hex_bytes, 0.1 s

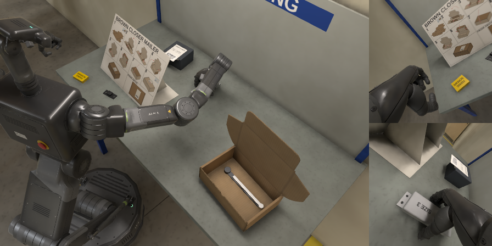R 100 1085 1026, 9 99 -10, -67 14 73, 91, tips 15 -6 125, 21 100 126, 4 99 125, -13 100 122, -28 97 106. L -618 945 1131, 10 99 10, -68 14 -72, 14, tips 17 -27 106, 17 -68 108, 6 -44 74, -10 -40 66, -21 -39 59. Base. Camera 1107, 0 80 60, 100 0 0

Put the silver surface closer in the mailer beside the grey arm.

800800800800800800237800800800800800800800800800800800800800800800800800800800800800D96800800800800800800800800800800800800800800800800800800
